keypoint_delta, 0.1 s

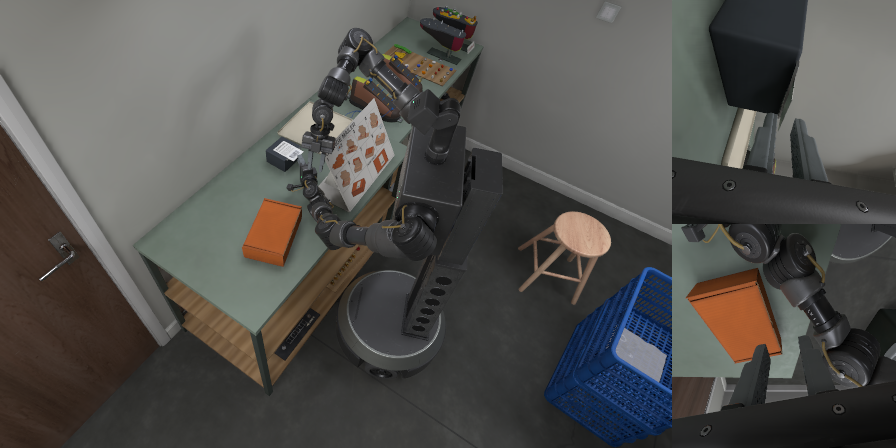R -7 1144 1112, -9 94 -33, 97 1 -24, 30. L -77 1367 1373, -32 -1 95, 0 -100 -1, 16. Base. Camera 1443, 5 80 60, 100 -6 0

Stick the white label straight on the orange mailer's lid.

R500500500 L496500505500500500500500499 B500500500
